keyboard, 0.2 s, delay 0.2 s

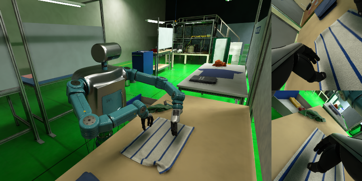R 57 564 842, 1 100 2, 59 -2 80, 40, tips 15 19 124, 21 74 125, 4 74 125. L 226 556 769, 7 100 -7, 33 4 94, 40, tips 15 -19 124, 21 -74 125, 4 -74 125. Base. Camera 1435, -1 34 94, 100 3 0

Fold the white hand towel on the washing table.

R> d4 f6 w5 L> f9 s12 e3 l1
